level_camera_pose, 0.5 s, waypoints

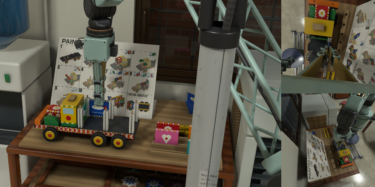R -123 613 1354, 0 100 1, 15 -1 99, 3. Camera 756, 2 40 92, 100 -4 0
R469653588500600501515499599003

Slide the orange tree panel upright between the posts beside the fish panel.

R469654588500600501515499599018
